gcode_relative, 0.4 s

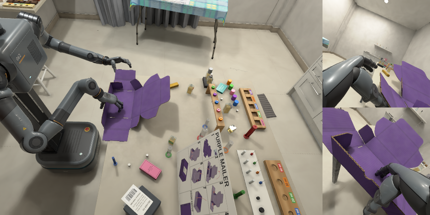R 476 -61 24, -11 -5 -99, 98 14 -11, 95, tips 17 -7 124, 28 100 125, 6 108 123, -17 96 121. L 522 248 56, 61 -74 -28, -78 -52 -33, 92, tips 16 9 123, 28 -100 125, 6 -100 125, -17 -100 121. Base. Camera 718 -746 941, 6 60 -80, 100 -2 6

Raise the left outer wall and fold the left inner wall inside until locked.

T1 G91 G1 X0.0 Y0.0 Z0.0 A0.0 B0.0 C0.0 S91.4
T2 G91 G1 X23.7 Y-11.6 Z7.7 A-7.5 B12.1 C-5.4 S95.5
T2 M100 (thumb) -0.2 2.8 -0.4
T2 M100 (index) 0.5 -3.7 -0.1
T2 M100 (middle) 0.0 -3.6 0.1
T2 M100 (ring) -0.4 -4.0 0.1
